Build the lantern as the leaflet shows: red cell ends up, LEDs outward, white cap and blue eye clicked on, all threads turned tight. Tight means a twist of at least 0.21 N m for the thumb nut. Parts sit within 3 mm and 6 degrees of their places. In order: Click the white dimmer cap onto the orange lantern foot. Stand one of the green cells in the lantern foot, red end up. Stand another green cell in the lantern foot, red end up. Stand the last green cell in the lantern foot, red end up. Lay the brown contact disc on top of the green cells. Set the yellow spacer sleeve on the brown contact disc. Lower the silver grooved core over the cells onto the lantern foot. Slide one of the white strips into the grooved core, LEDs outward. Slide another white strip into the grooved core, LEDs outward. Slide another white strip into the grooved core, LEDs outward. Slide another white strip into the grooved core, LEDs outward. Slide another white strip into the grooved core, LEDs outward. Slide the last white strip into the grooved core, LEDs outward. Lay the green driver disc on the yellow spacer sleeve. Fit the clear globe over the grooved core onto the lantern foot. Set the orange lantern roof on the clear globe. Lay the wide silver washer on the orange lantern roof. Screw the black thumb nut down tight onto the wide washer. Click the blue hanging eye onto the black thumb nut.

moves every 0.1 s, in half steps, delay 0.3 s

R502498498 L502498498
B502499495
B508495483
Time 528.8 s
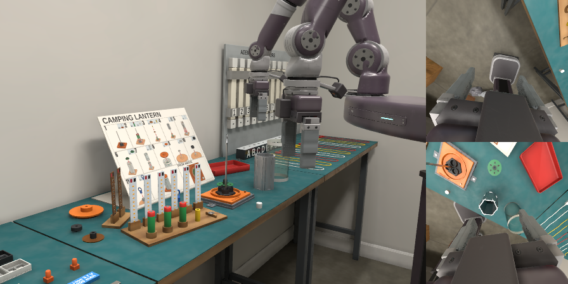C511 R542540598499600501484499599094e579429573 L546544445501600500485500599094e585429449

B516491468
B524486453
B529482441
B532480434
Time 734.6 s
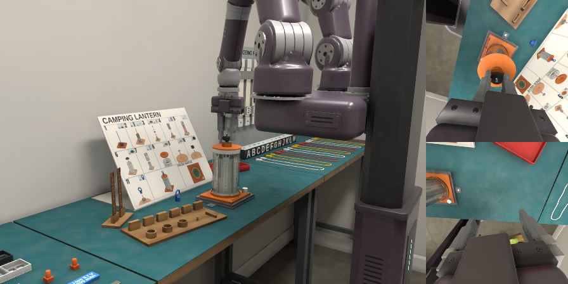C511 R552550607500600500533500594094e568429582 L516553554500600500406500533027e525436518

L502506498500602500500
L502506498500604500500
L502506498500606500500
L502506498500604500500
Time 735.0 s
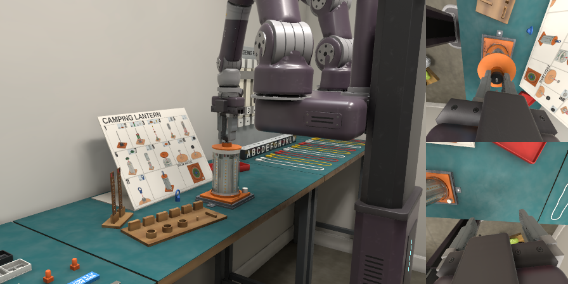C511 R552550607500600500533500594094e568429582 L516553554500600500433500574027e525436519

L502506498500604500500
L502506498500604500500
L502506498500604502500
L502506498500606502500
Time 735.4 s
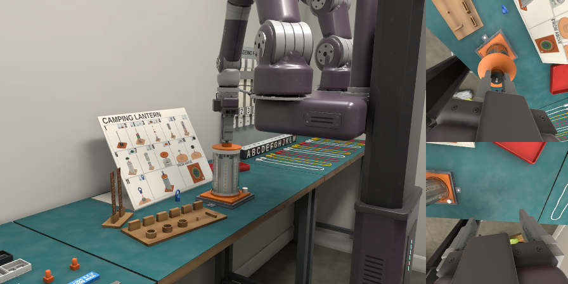C511 R552550607500600500533500594094e568429582 L516553554500600500504500600027e525436518

L502506498500604500500
L502506498500604500500
L502506498500604502500
L502506498500604502500
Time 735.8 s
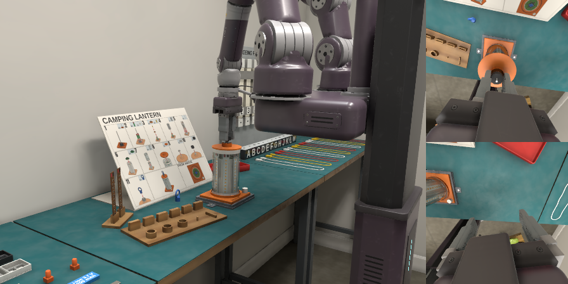C511 R552550607500600500533500594094e568429582 L516553555500600500573500568027e525436518

L502506498498604502500
L502506498498606502500
L502506498500606500500
L502506498500604500500
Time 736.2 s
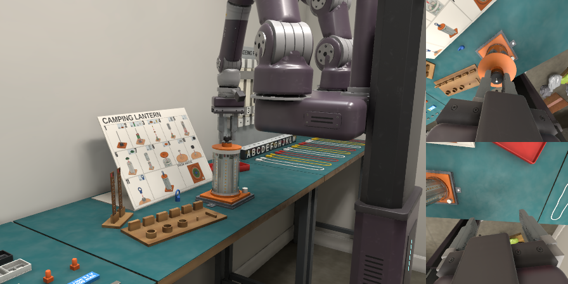C511 R552550607500600500533500594094e568429582 L516553555500600500600500498027e525436519

L502506498500604502500
L502506498500604502500
L502506498500606500500
L502506498500606500500
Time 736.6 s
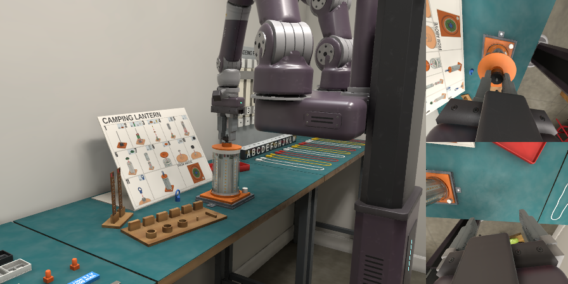C511 R552550607500600500533500594094e568429582 L516553555500600500570500429027e525436519

L502506496500604500500
L502506496500604500500
L502506496500602500500
L502506496500604500500
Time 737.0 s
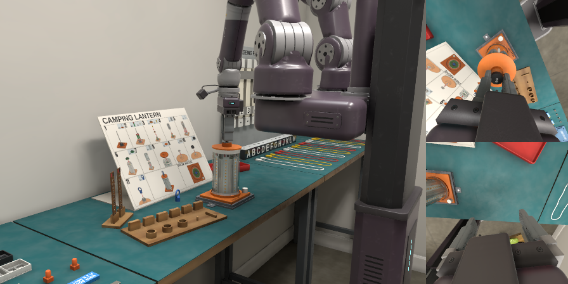C511 R552550607500600500533500594094e568429582 L516553554500600500499500400027e525436519

L502506496500604502500
L502506496500598502500
L502506496500562500500
hold
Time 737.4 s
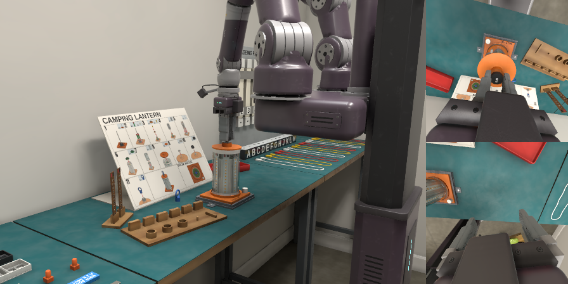C511 R552550607500600500533500594094e568429582 L516553554500600500430500429027e525436519

L502504496500504500500
hold
L500498498
hold
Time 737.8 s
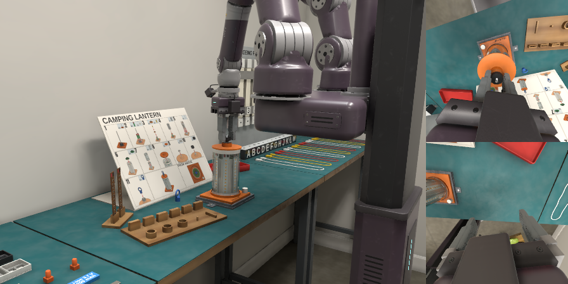C511 R552550607500600500533500594094e568429582 L516553554500600500413500451027e525436518

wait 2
L500498498500500500511
hold
L500500496500496500500
L502502496500460500500
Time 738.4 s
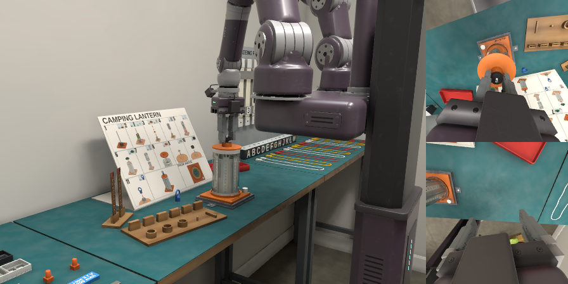C511 R552550607500600500533500594094e568429582 L516553555500600500413500451038e525436518

L504504496500414500500
L502502498500388500500
L500500498500384500500
L500500496500382500500
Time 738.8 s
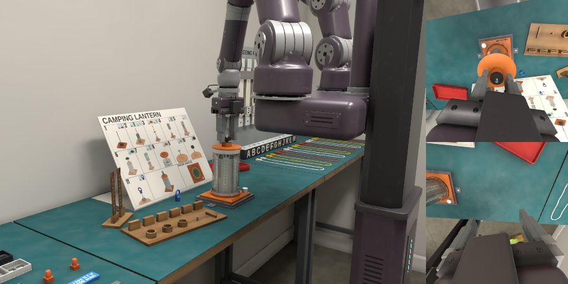C511 R552550607500600500533500594094e568429582 L516554554500600500433500426038e525437519

L502500496502380500500
L500498498502382500500
L500498498500384498500
L500500498500382498500
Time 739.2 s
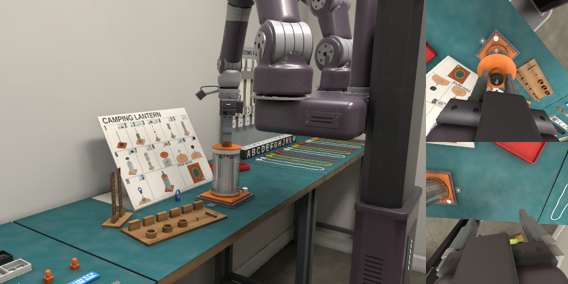C511 R552550607500600500533500594094e568429582 L516554555500600500515500401038e525437519

L500500498500380500500
L500498498500382500500
L500498496500384500500
L500498496502382500500
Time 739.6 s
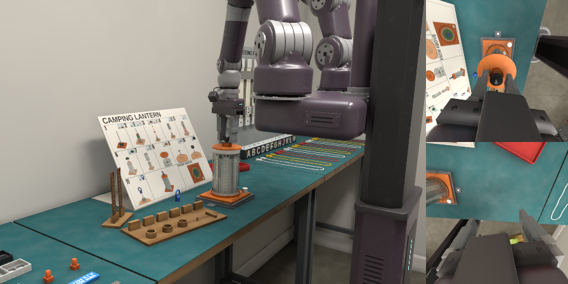C511 R552550607500600500533500594094e568429582 L516554555500600500586500449038e525437519

L500498496502384500500
L500498498500382498500
L498500498500382498500
L498500496500382500500
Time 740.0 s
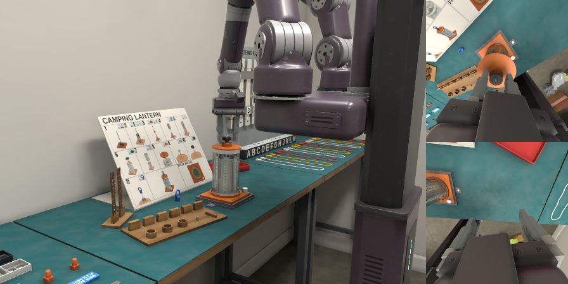C511 R552550607500600500533500594094e568429582 L516554555499600500594501534038e525437519

L500498496502384500500
L502498496502382500500
L502498496502380500500
L500498498500382498500
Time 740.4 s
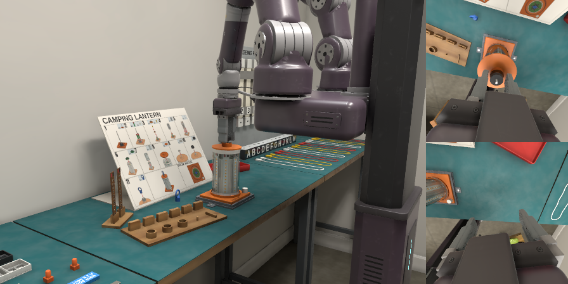C511 R552550607500600500533500594094e568429582 L516554555500600500534500594038e525437519

L500498498500384498500
L500500496500382500500
L500500496502380500500
L502498496502382500500
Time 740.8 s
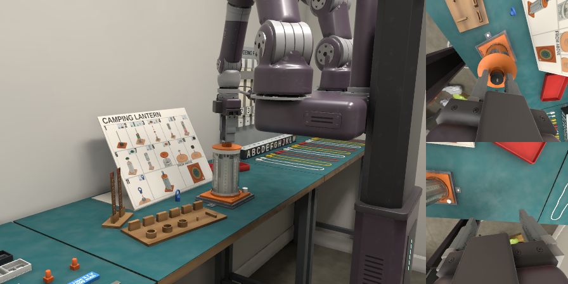C511 R552550607500600500533500594094e568429582 L516554555500600500449500586038e525437519

L502498498500386500500
L500498498500422500500
L500498498500466500500
hold
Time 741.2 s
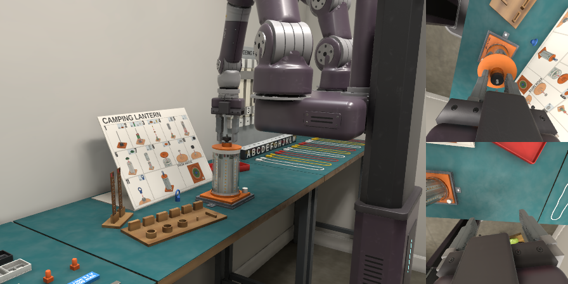C511 R552550607500600500533500594094e568429582 L516554554500600500401500515038e525437519

hold
hold
hold
L500498496
L499500494
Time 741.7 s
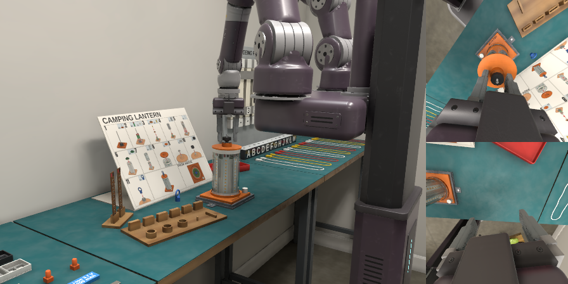C511 R552550607500600500533500594094e568429582 L516554554500600500400500500038e525437519

hold
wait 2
L500498498502500500462
hold
L500498496500500500500
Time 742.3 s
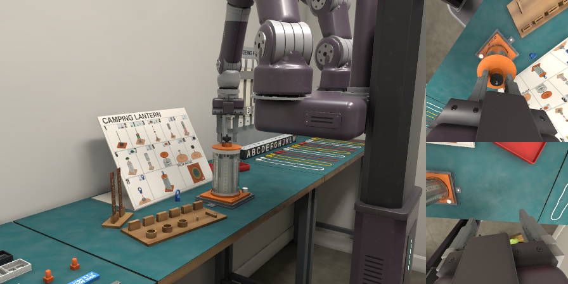C511 R552550607500600500533500594094e568429582 L516554554500600500400500500038e525437519

hold
L500498496500516500500
L500498498500556500500
L500498498500588500500
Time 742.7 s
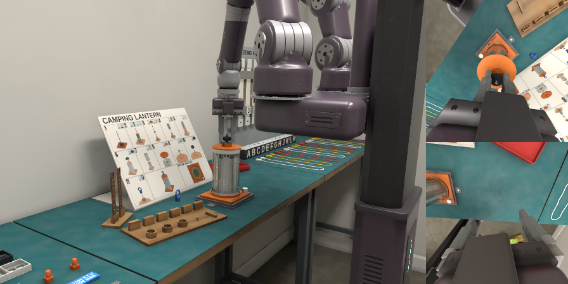C511 R552550607500600500533500594094e568429582 L516554554500600500400500500026e525437519

L500498498500600500500
L500498498500600502500
L500498498500602502500
L500498498500602500500
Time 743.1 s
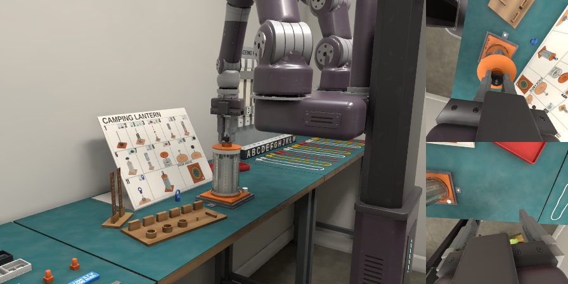C511 R552550607500600500533500594094e568429582 L515554554500600500415500553026e525437519

L500498498500604500500
L500498498500602500500
L500498500500602500500
L500498500500602500500
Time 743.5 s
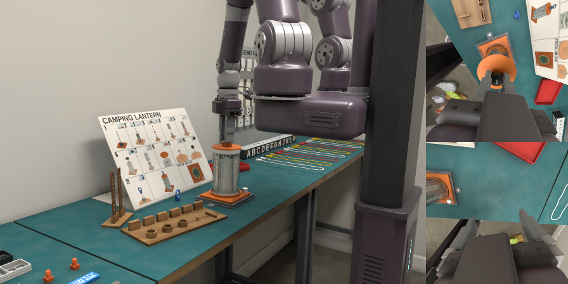C511 R552550607500600500533500594094e568429582 L515554554500600500477500597026e525437519

L500498500500602500500
L502498500500602502500
L502498498500602502500
L502498498500602500500
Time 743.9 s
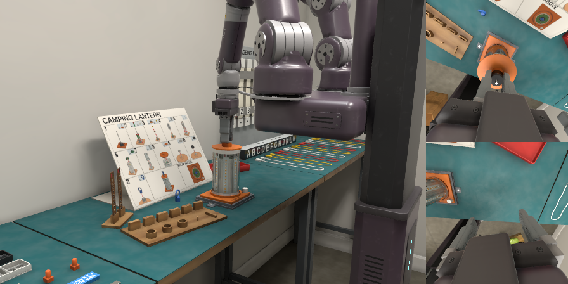C511 R552550607500600500533500594094e568429582 L515554555500600500551500586026e524437519

L502498498500602500500
L502498498500602502500
L502498498500602502500
L502498498500602502500
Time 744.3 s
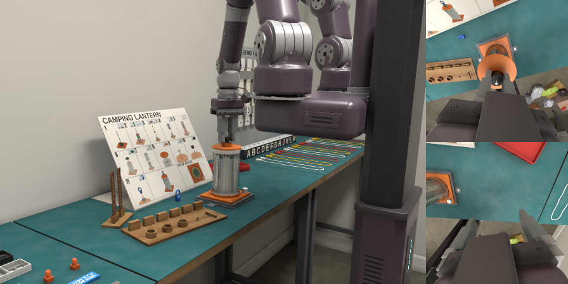C511 R552550607500600500533500594094e568429582 L516554555500600500596500527025e525437519

L502498496500602502500
L502498496500602502500
L502498496500602500500
L502498496500604500500
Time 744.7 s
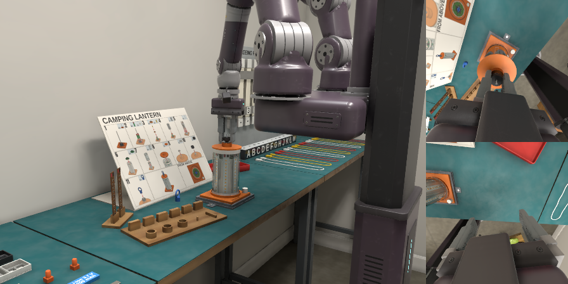C511 R552550607500600500533500594094e568429582 L516554555500600500588500453025e525437519

L502498496500604500500
L500498496500600500500
L500498496500602500500
L500498496500602502500
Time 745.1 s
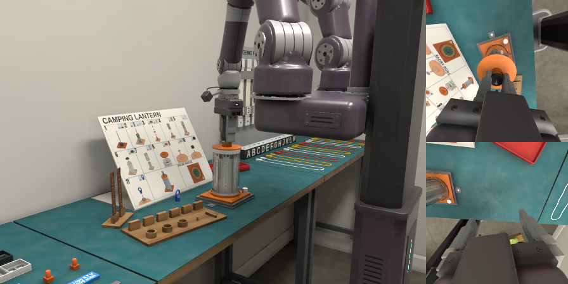C511 R552550607500600500533500594094e568429582 L516554555500600500531500405025e525437519

L500498496500600502500
L500498496500600500500
L500498496500602500500
L500498496500586500500
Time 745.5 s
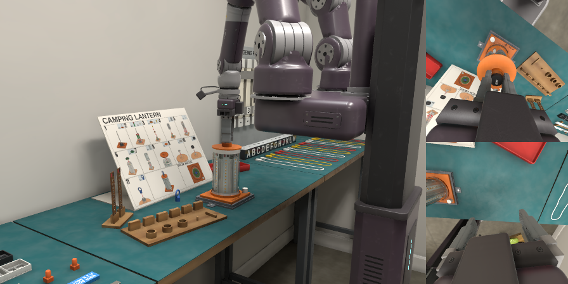C511 R552550607500600500533500594094e568429582 L516554554500600500456500410025e525437519

L500498496500546500500
hold
hold
L500498498500500500513
